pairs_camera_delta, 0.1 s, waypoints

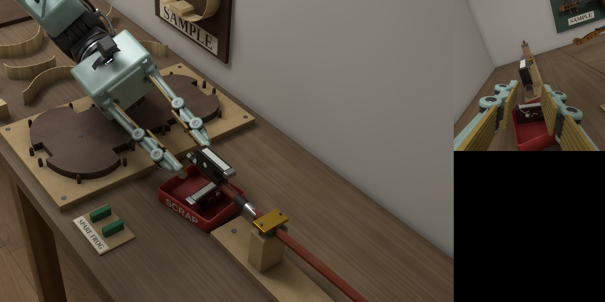R -61 2 903, 61 64 -46, -77 62 -15, 40. Camera 657, 5 -77 -64

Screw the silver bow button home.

position x=-8 y=-7 z=+7 rotation rx=+0.0 ry=-0.3 rz=+0.0
